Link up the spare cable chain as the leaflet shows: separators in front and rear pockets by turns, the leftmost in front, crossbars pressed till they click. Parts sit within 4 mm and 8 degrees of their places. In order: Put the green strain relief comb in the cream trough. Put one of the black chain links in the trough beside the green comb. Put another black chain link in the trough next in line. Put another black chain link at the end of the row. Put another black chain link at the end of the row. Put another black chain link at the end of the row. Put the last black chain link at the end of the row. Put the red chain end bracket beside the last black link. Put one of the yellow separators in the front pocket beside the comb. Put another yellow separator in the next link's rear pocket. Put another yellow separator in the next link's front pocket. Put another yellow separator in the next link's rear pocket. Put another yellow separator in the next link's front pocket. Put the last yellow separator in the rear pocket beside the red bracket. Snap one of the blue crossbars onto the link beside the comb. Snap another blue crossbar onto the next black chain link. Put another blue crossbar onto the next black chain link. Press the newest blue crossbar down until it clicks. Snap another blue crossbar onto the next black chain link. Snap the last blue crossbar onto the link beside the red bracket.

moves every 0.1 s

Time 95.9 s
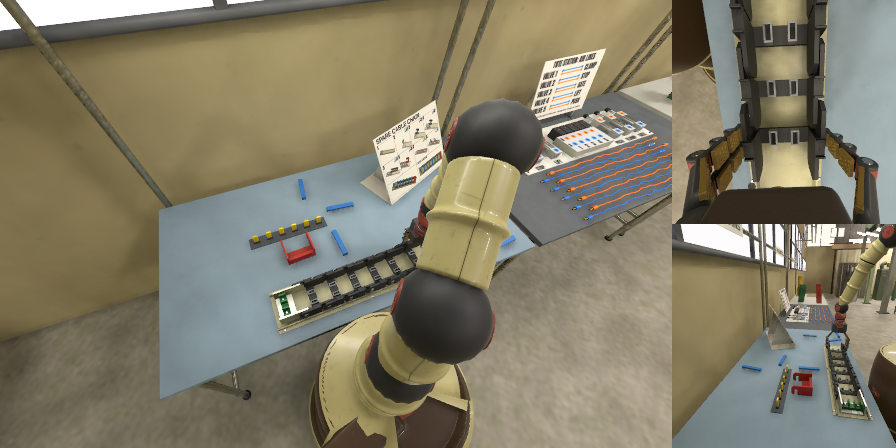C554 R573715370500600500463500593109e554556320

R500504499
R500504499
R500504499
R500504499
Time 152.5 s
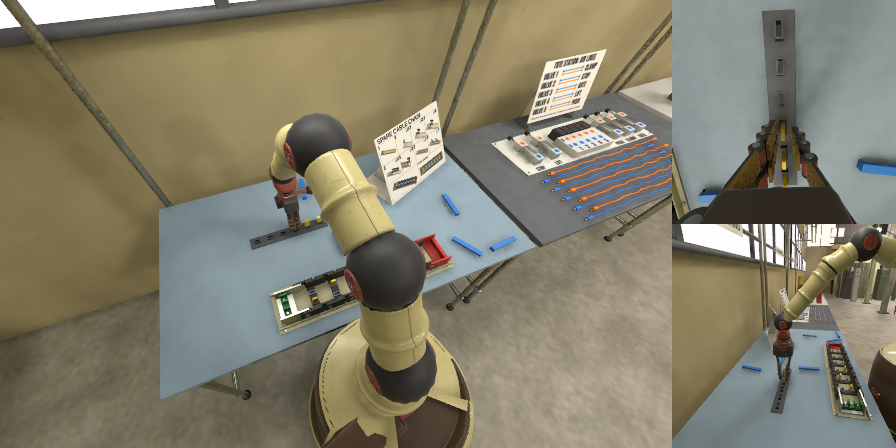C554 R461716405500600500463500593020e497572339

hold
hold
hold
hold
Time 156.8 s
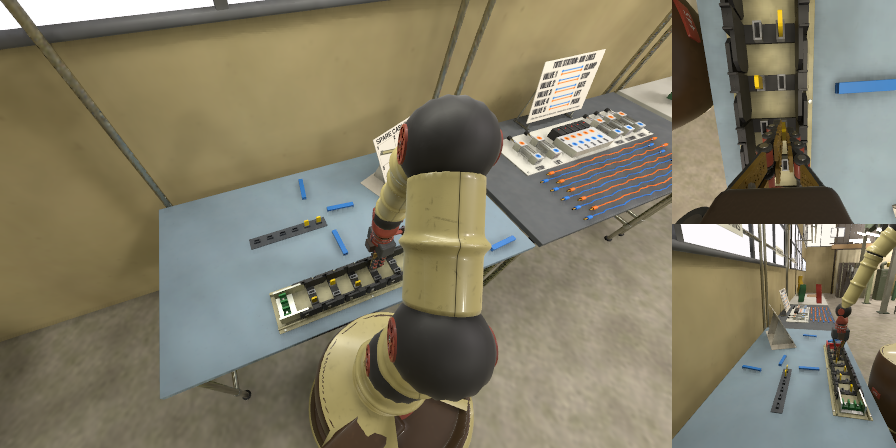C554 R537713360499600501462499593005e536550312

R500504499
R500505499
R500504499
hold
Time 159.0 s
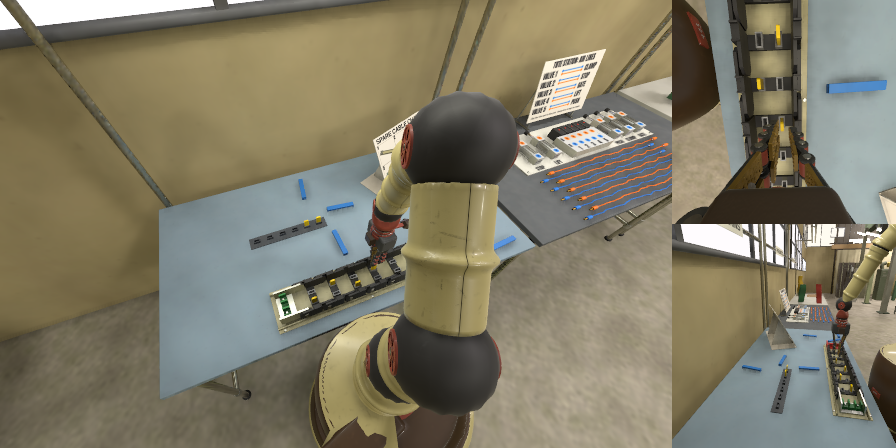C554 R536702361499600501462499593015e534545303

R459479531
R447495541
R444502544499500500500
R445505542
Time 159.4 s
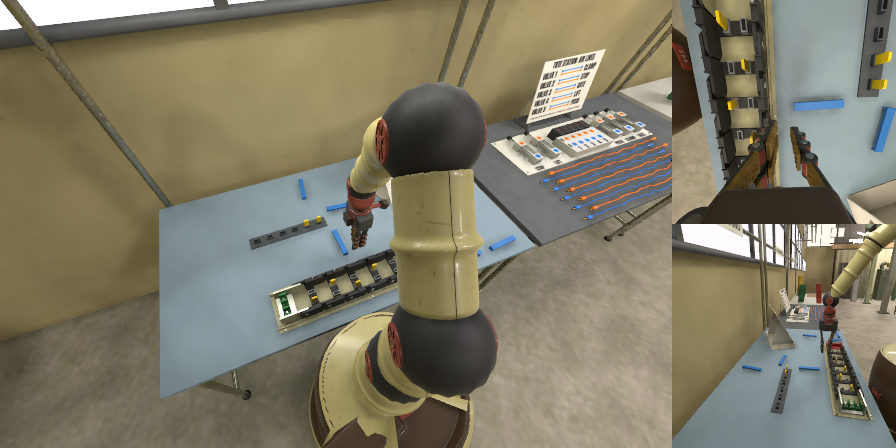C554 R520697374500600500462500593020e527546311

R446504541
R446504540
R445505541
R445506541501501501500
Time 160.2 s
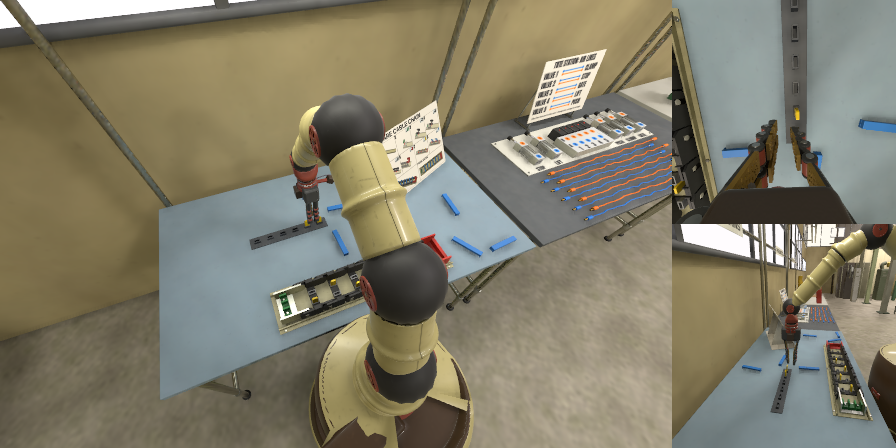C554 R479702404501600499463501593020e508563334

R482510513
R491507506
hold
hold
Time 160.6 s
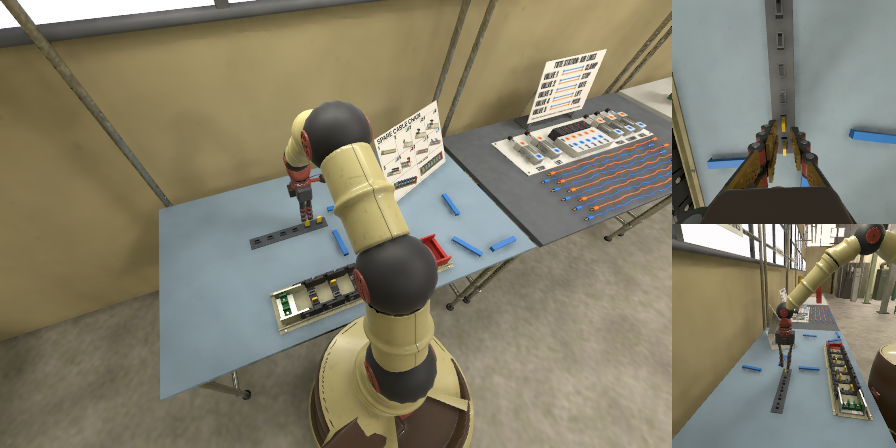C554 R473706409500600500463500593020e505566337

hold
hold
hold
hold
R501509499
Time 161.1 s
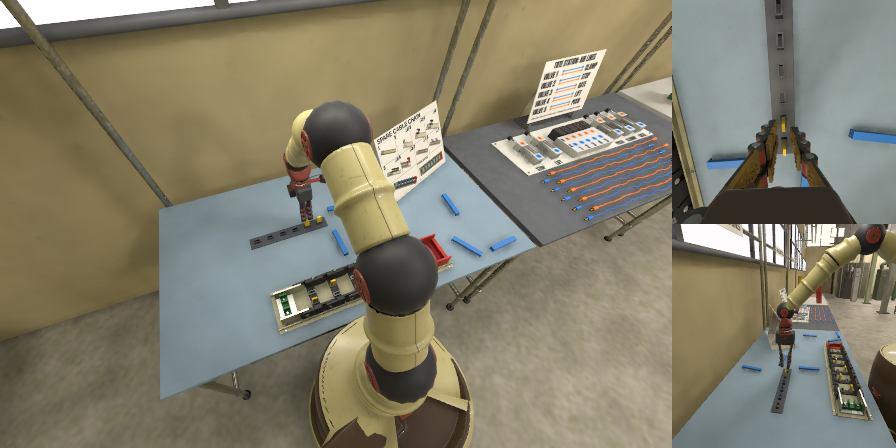C554 R472706409500600500463500593020e505566337

R501519499
R501524499
R500519499
R500510499
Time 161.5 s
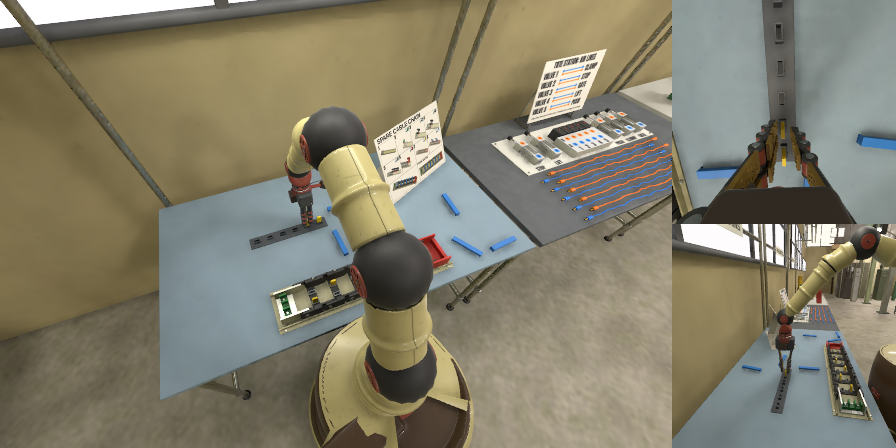C554 R472714409500600500463500593020e503571340

R501503498
hold
R501498499500499500480
hold
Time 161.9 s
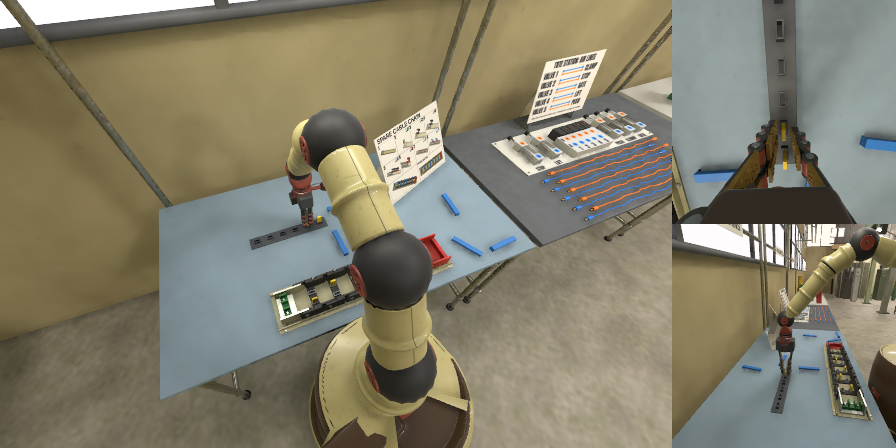C554 R473715409500600500463500593020e503572341

R500498500500500500500
R500498499
hold
hold
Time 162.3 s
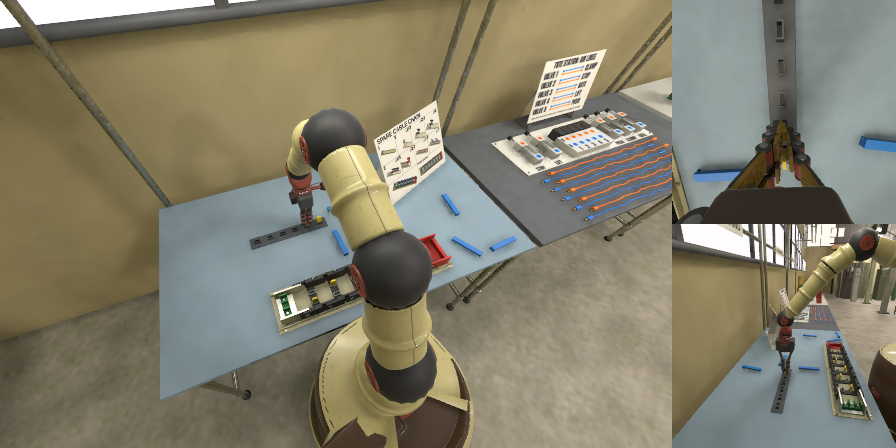C554 R473715409500600500463500593006e503572341

hold
hold
hold
hold
R501486499
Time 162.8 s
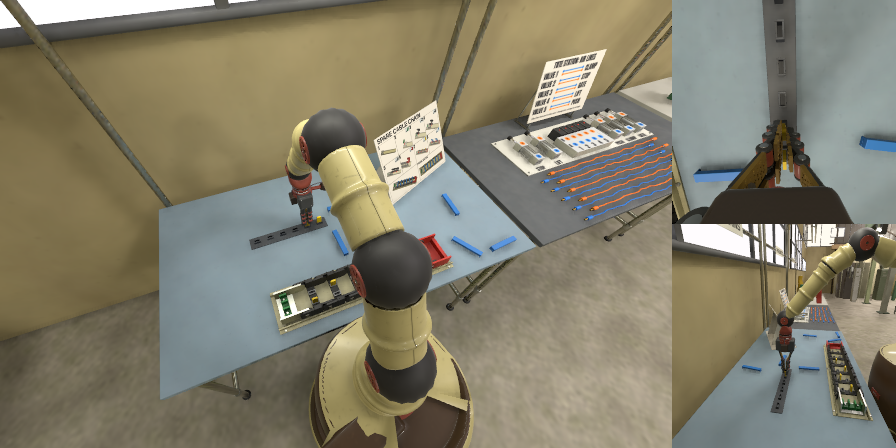C554 R473715409500600500463500593005e503572341

R502473498
R512459493
R525456484
R541464475
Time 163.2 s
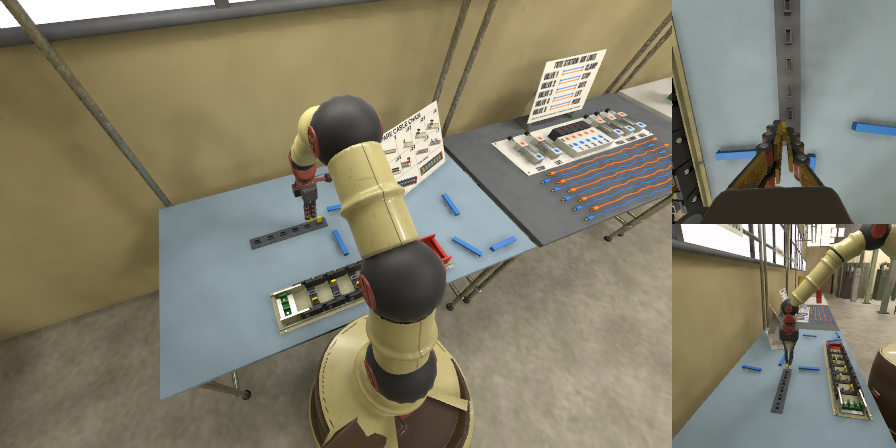C554 R479700406499600501463499593005e508562333

R554477468
R562491463
R563496464
R563500462
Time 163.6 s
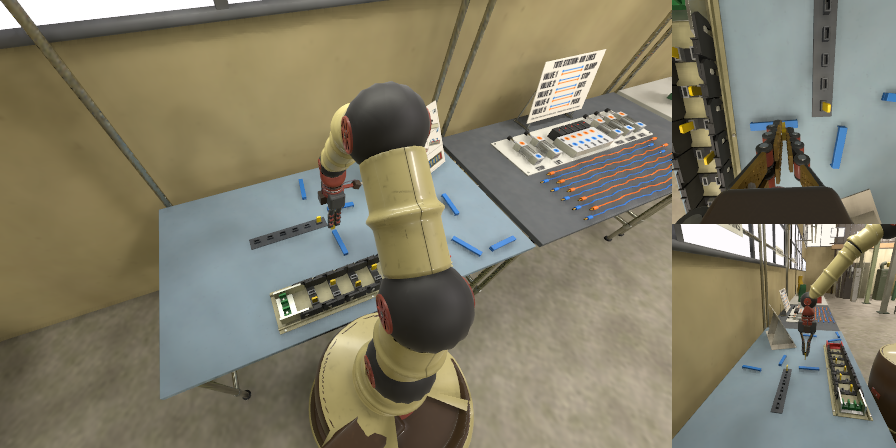C554 R502697392499600501463499593005e520552323

R563499463
R563499462
R563499462
R563500461
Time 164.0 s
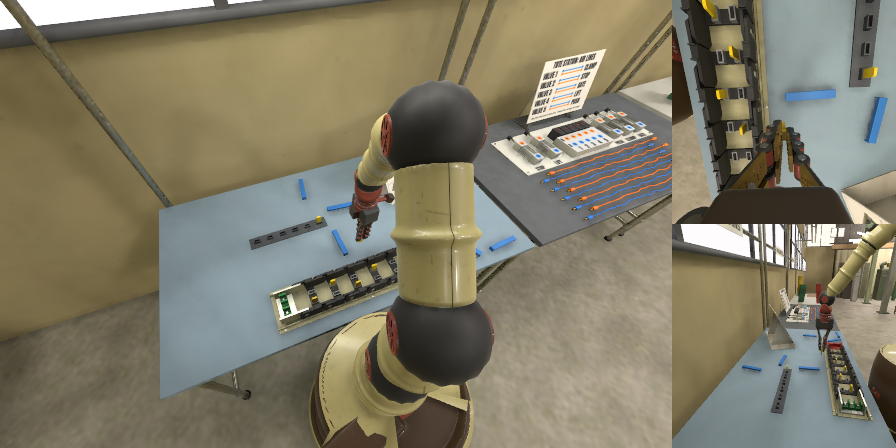C554 R524697380499600501463499593005e530547312

R562500461
R561502463
R559507464
R549516470
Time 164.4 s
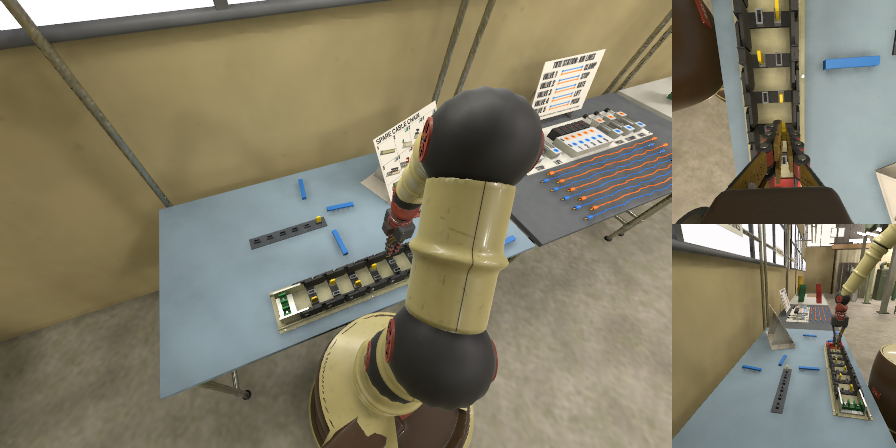C554 R551699364498600501463499593005e539545305

R537523477
R521526487
R509523493
R502513497500499499500
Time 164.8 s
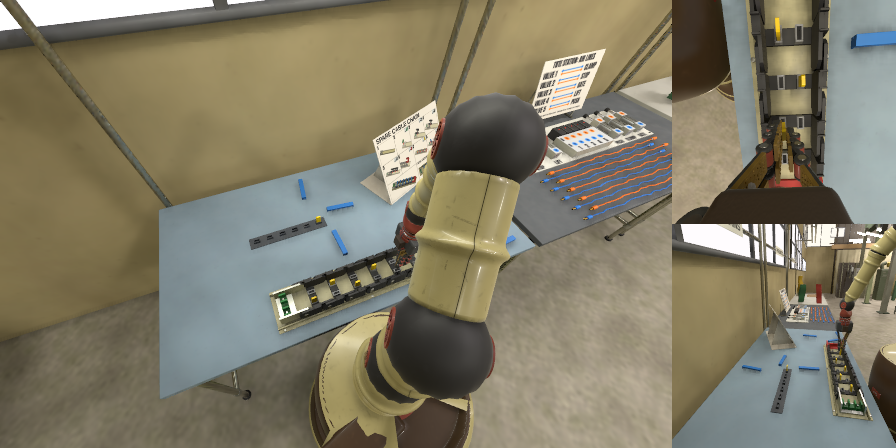C554 R559709360500600500463500593005e545549309

hold
hold
hold
hold
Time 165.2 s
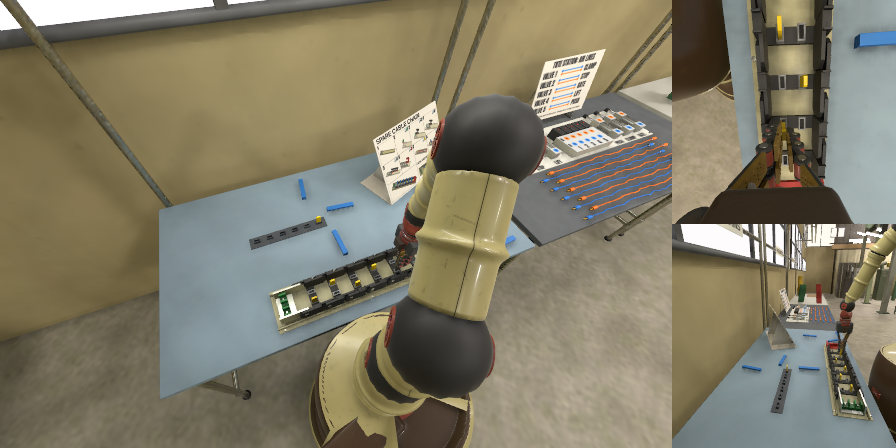C554 R559709360500600500462500593005e545549310

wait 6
R499498499
hold
hold
hold
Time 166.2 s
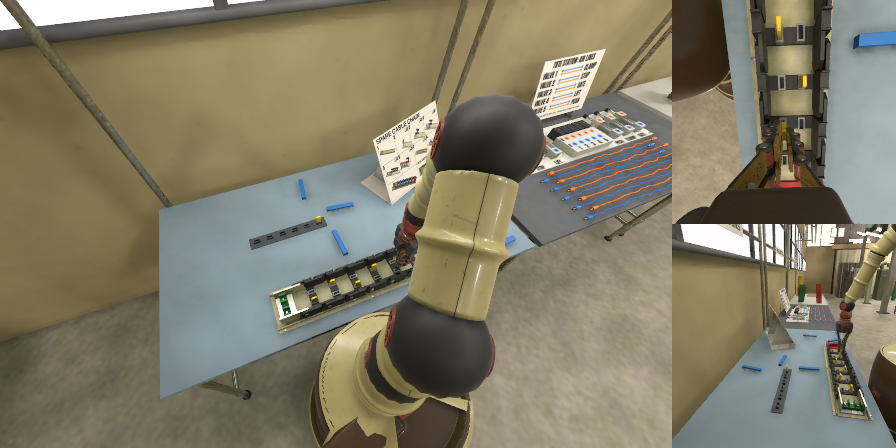C554 R559709360500600500462500593005e545549310

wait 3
R500499498
R500500497501501500500
R500502497
R500504498
R500505499
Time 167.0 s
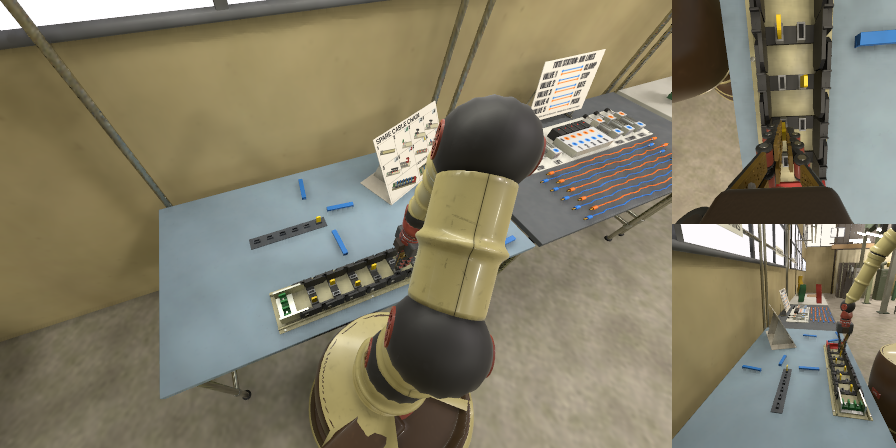C554 R559710359500600501463499593005e545550310

R500505499
R499504499
R499504498
R500504498
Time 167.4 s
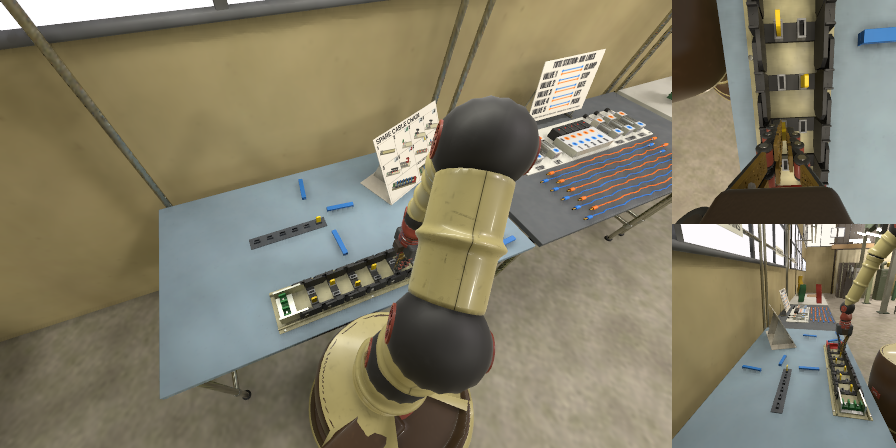C554 R558713359500600501463499593005e546551312

R500505498
R500504499
R500502499
R500498499
hold
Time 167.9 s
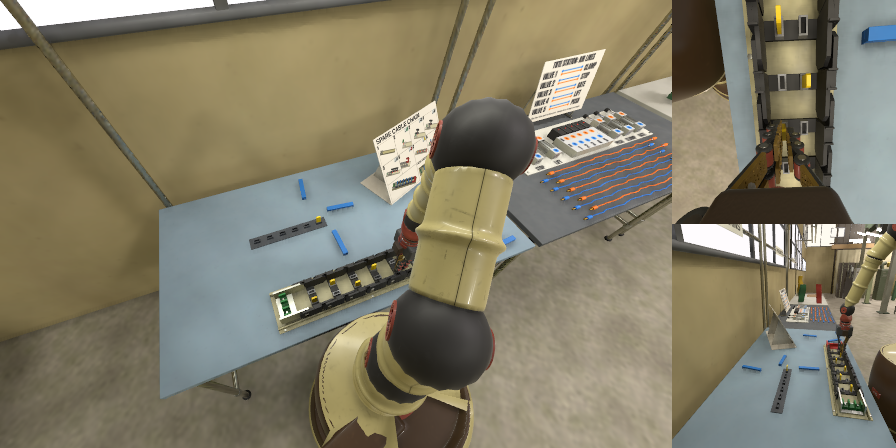C554 R559714359500600501463499593005e546552313

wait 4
R500499499500500500510
R500499499500500500509
hold
hold
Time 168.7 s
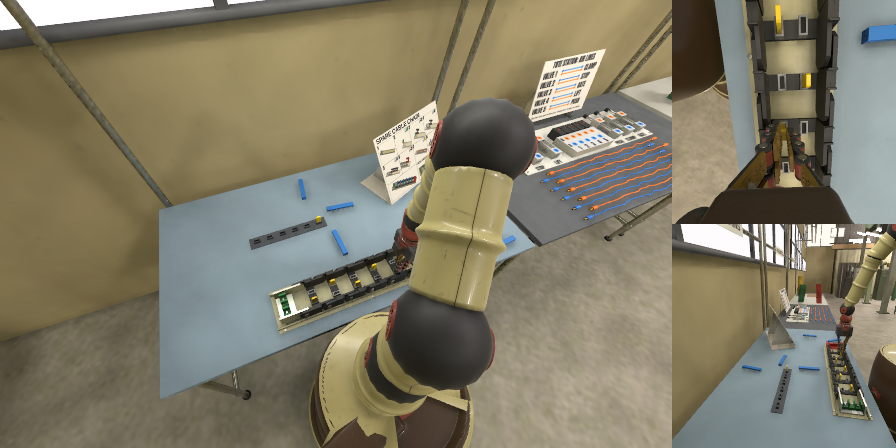C554 R559714359500600501463499593007e546552313

hold
hold
hold
R500490499
R499479499500500500505
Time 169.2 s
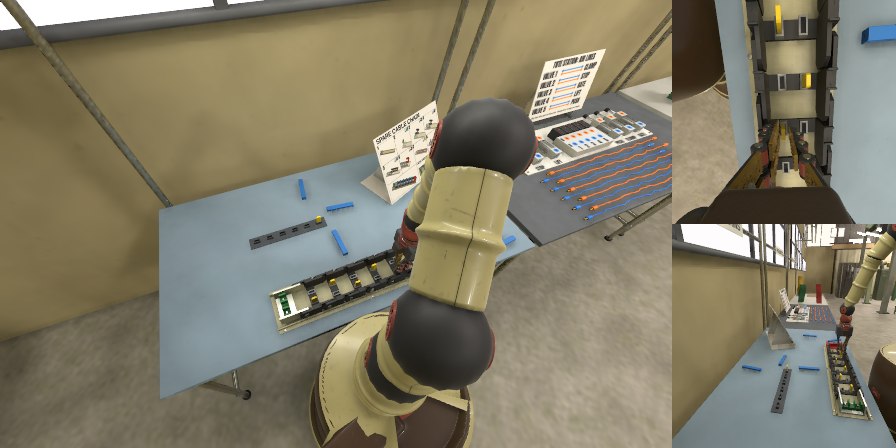C554 R559714359500600500463499593015e546552312

R489470507
R474470518
R458478531
R448488538
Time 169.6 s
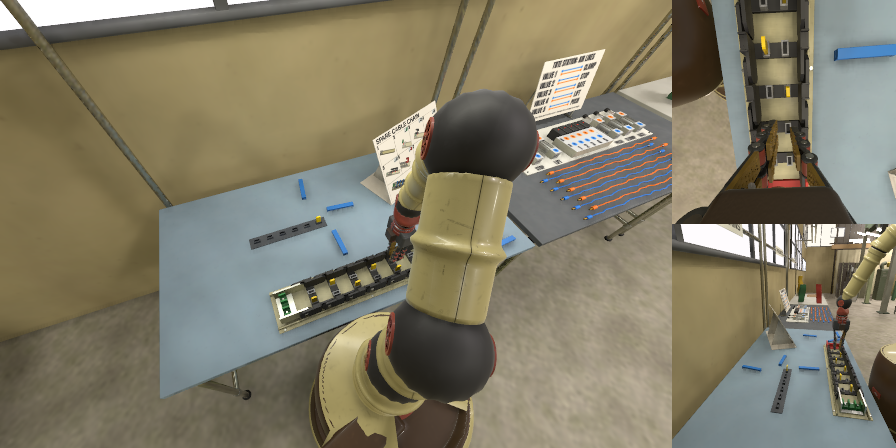C553 R550703367500600501463499593020e540547309

R444496541
R443498542
R443499542
R442499541
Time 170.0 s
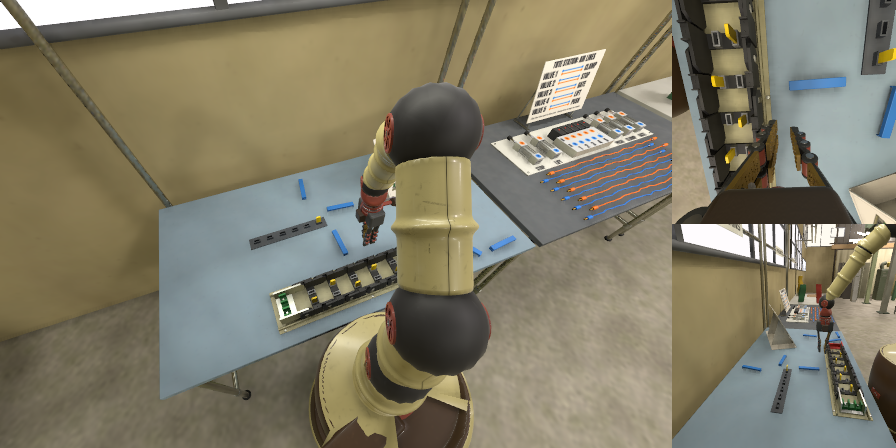C554 R530702380501600500463500593020e531550318

R442499541
R442498542
R443499541
R444500541
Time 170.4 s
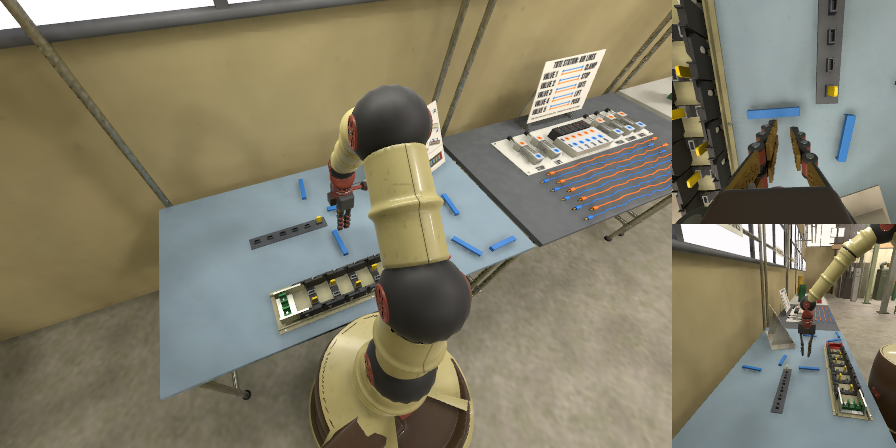C554 R507702397501600500463500593020e520556329

R450502537
R457503532
R468506523
R478509514
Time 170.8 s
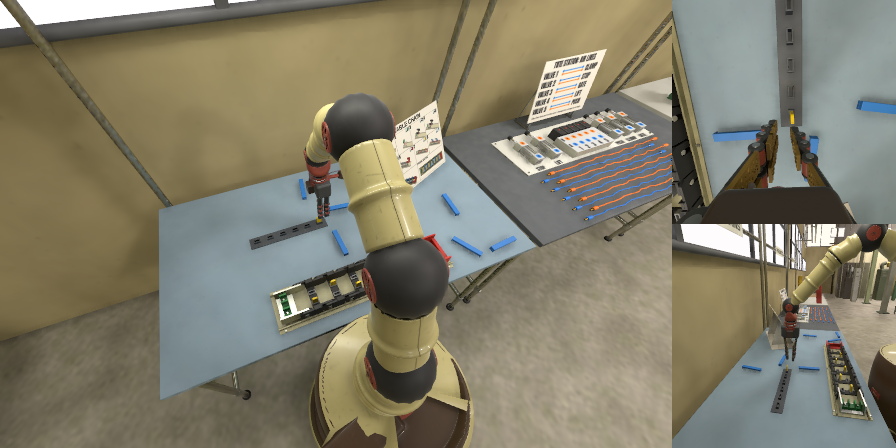C554 R487704412500600500463501593020e512564337

R489508507
hold
hold
R500498499500500500500
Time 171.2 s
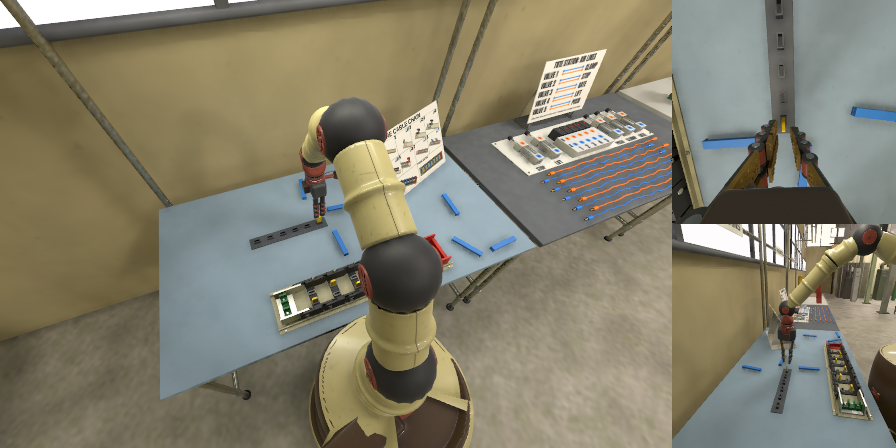C554 R484706414500600500463500593020e510566339

hold
hold
hold
hold
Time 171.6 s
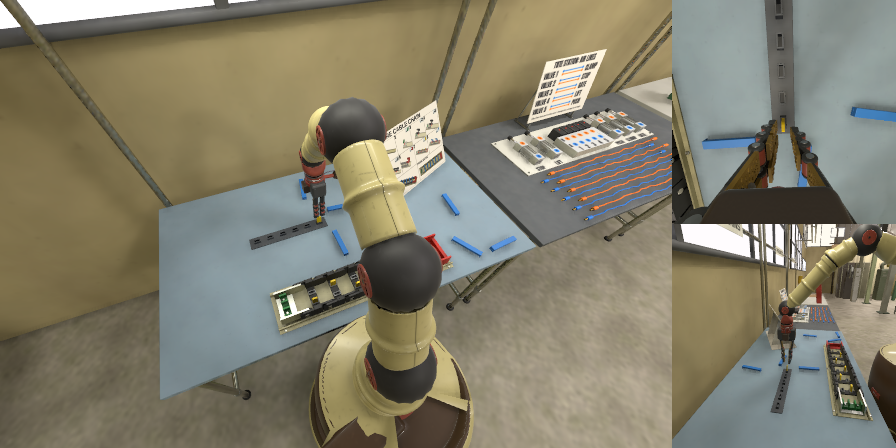C554 R484706414500600500463500593020e510567340

R501498498
hold
hold
hold
R500509499
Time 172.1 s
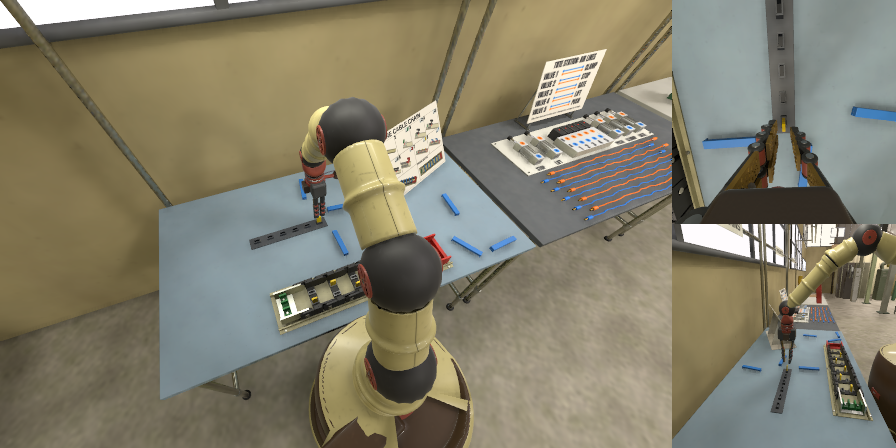C554 R484706414500600500463500593020e510567340

R501519498
R501524498
R501519499
R500510499
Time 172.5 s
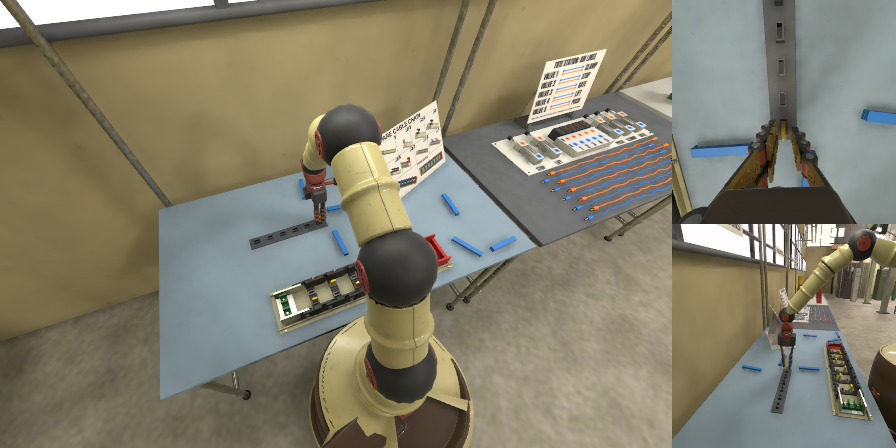C554 R485715414500600499463501593020e509571343

hold
R500497499
R500498498501500500480
hold
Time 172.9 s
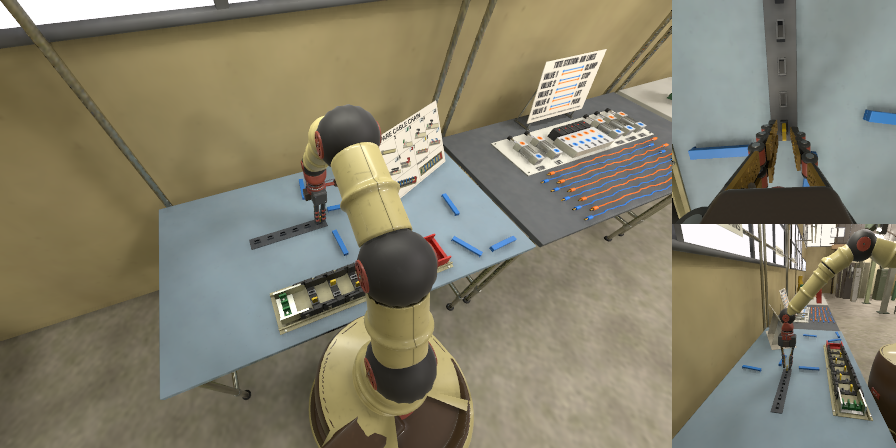C554 R484715414500600500463500593020e509572343

hold
hold
hold
hold
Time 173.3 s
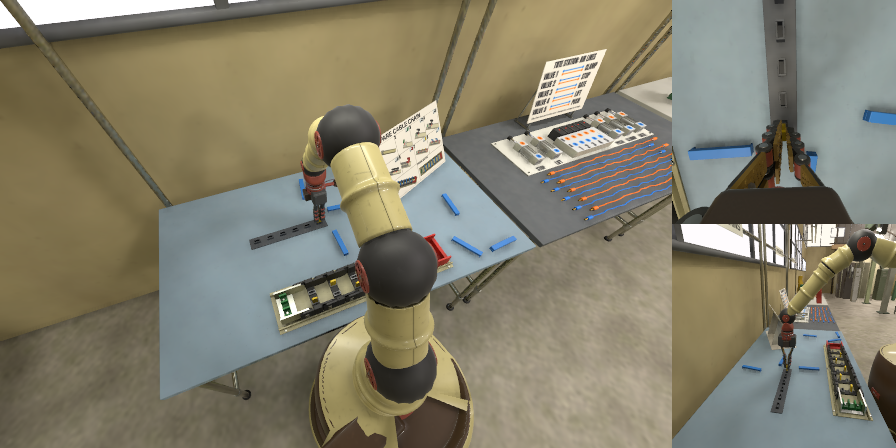C554 R484716414500600500463500593006e509572343

hold
hold
hold
hold
R501485499
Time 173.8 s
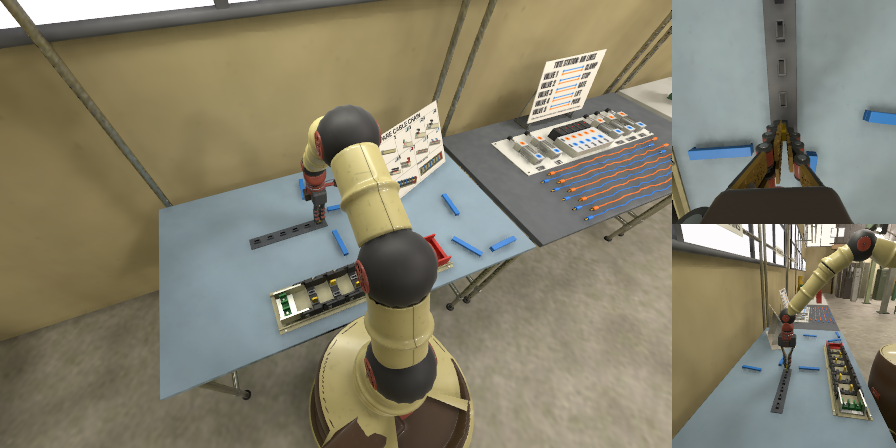C554 R484716414500600500463500593005e509572343

R502470499
R508452496500499500500
R518446490
R536450483
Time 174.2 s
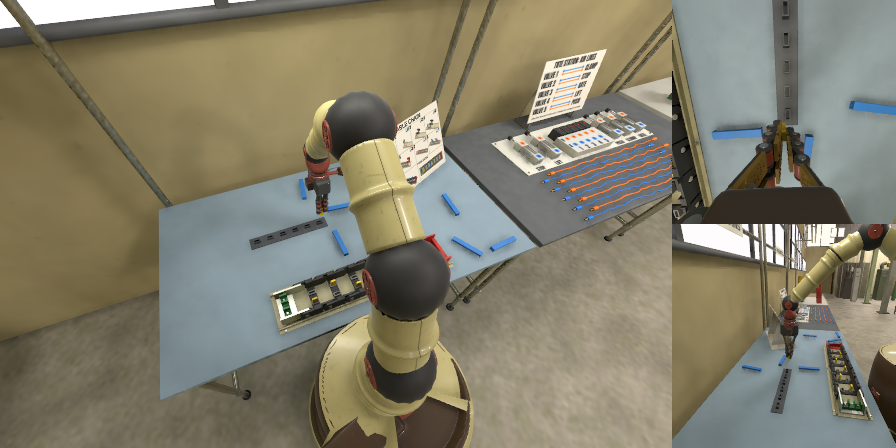C554 R488700412500600501462499593005e513562335

R553463476
R565480470
R569491469
R570499468
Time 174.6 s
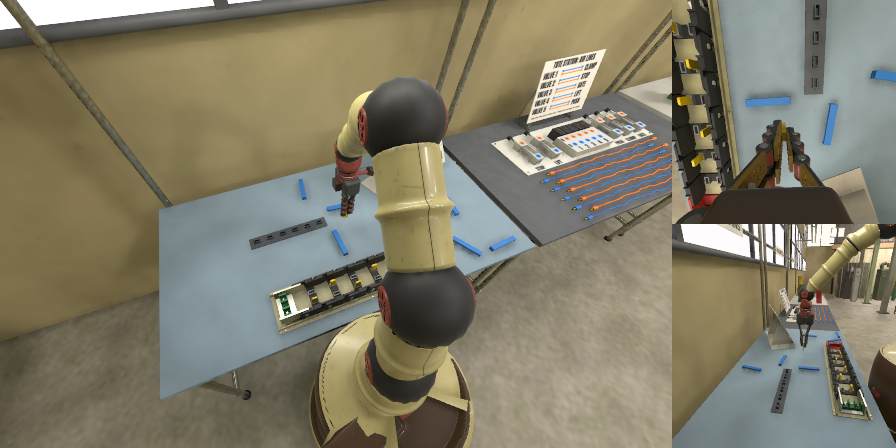C554 R514690401499600501462499593005e525552324

R570500468
R570499467
R570499467
R569499467
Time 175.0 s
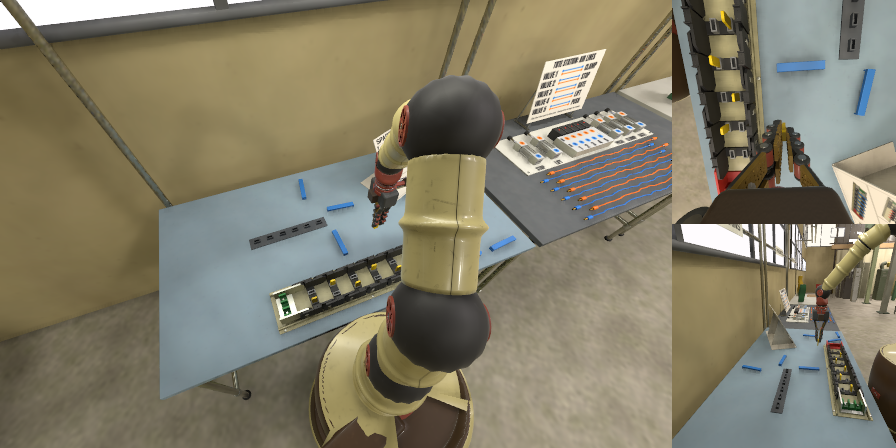C554 R539690391499600501462499593005e536547316

R569501468
R567508469
R563518470
R548530476
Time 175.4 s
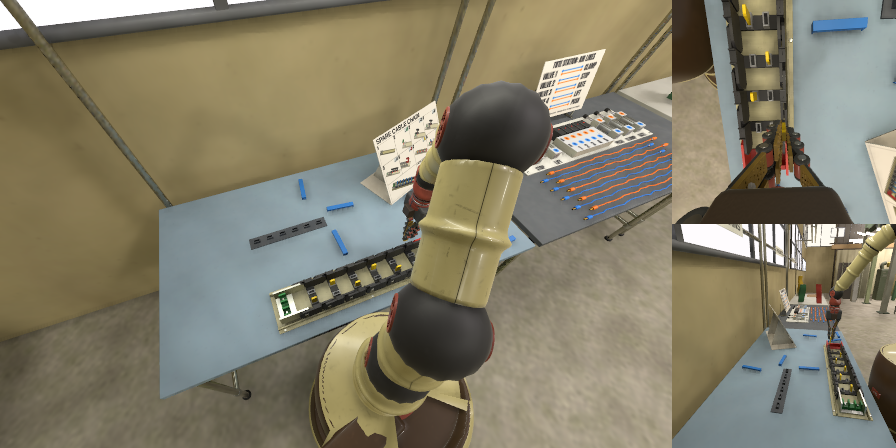C554 R568695378499600501462499593005e546547312

R532537484
R515535492
R505528496
R501514498500500499500
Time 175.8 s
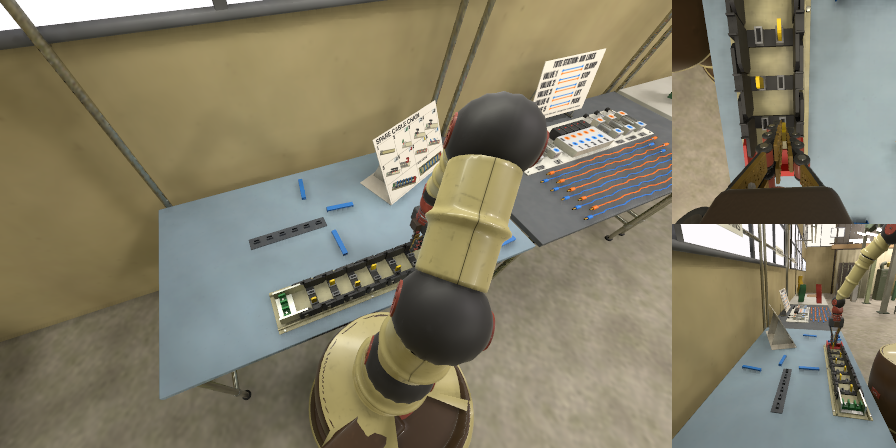C554 R573708375500600500462500593005e552553318

R500505497
hold
hold
hold
hold
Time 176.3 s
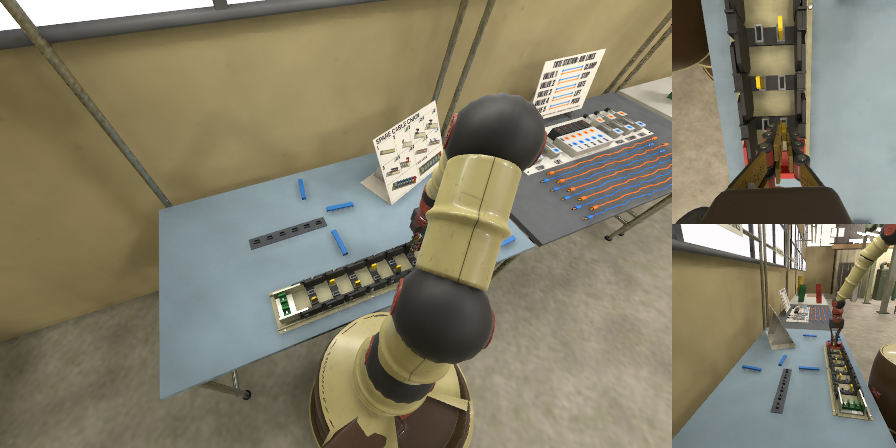C554 R574709375500600500462500593005e552554319

hold
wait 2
R500500499500501500500
R500502499
R499504498
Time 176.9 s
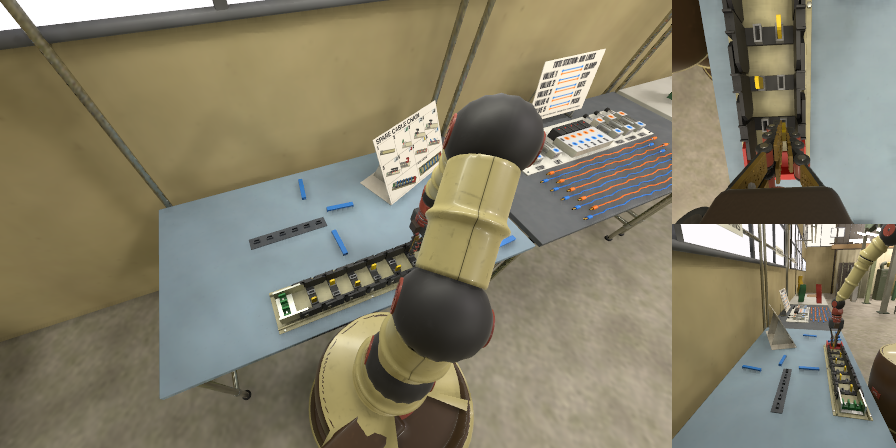C554 R574710375500600500463500593005e553554320

R499504498
R500504498
R500505499
R500505499
